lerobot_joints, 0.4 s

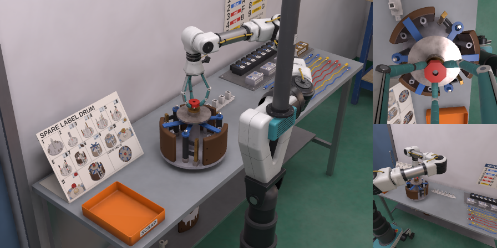R joints 110 53 -97 125 105 -91 -74, 471 -192 262, -2 0 -100, -82 57 2, 40, tips 0 -25 199, 23 14 199, -23 13 199. Torso joints 400. Base. Camera -717 1335 1463, 52 -65 -56, -78 -63 1
{"j1.pos": 109.9, "j2.pos": 53.2, "j3.pos": -97.2, "j4.pos": 125.3, "j5.pos": 104.8, "j6.pos": -90.9, "j7.pos": -74.1, "grip.pos": 23, "thumb_x.pos": 0.0, "thumb_y.pos": -25.3, "thumb_z.pos": 198.7, "index_x.pos": 23.3, "index_y.pos": 13.6, "index_z.pos": 198.8, "middle_x.pos": -22.7, "middle_y.pos": 13.2, "middle_z.pos": 198.9, "t1.pos": 399.7, "forward.pos": 0.0, "left.pos": 0.0, "turn_left.pos": 0.0}

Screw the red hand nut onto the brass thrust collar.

{"j1.pos": 113.8, "j2.pos": 53.1, "j3.pos": -101.5, "j4.pos": 125.7, "j5.pos": 106.2, "j6.pos": -88.6, "j7.pos": -12.7, "grip.pos": 14, "thumb_x.pos": 0.0, "thumb_y.pos": -8.8, "thumb_z.pos": 194.5, "index_x.pos": -2.3, "index_y.pos": 3.1, "index_z.pos": 190.7, "middle_x.pos": 3.3, "middle_y.pos": -1.1, "middle_z.pos": 189.8, "t1.pos": 398.8, "forward.pos": 0.0, "left.pos": 0.1, "turn_left.pos": 0.0}
